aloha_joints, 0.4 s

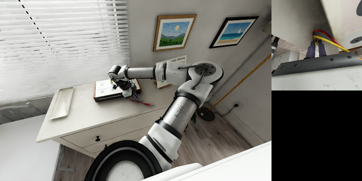R joints 64 110 -96 123 -84 101 163, 613 -118 29, -14 -44 -89, 96 -29 0, 13. Torso joints 674. Base. Head -15 47. Camera 248 -20 506, 66 -17 -73, -25 -97 0
[1.121, 1.917, -1.668, 2.147, -1.459, 1.766, 2.848, 0.11, 0.674, 0.000, 0.000, 0.000, -0.256, 0.814]

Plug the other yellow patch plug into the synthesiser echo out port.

[1.260, 1.880, -1.518, 2.148, -1.369, 1.683, 2.813, 0.00, 0.674, 0.000, 0.000, 0.000, -0.255, 0.814]
